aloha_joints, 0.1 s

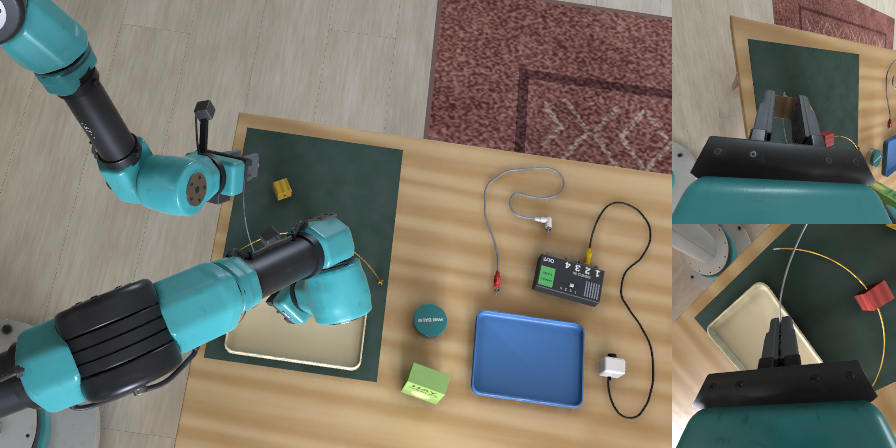R joints -2 61 75 9 61 57, 680 -151 788, -28 45 -85, 85 53 0, 0. L joints -13 58 113 -123 51 -3, 697 66 806, 65 30 -69, 67 -66 34, 24. Camera 516 -551 2142, 20 32 -93, 92 -39 6
[-0.221, 1.014, 1.966, -2.149, 0.897, -0.045, 0.26, -0.034, 1.058, 1.301, 0.160, 1.067, 1.001, 0.00]

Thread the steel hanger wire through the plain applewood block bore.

[-0.233, 1.053, 1.874, -1.958, 0.891, -0.295, 0.00, -0.057, 1.132, 1.157, 0.128, 1.181, 0.956, 0.03]
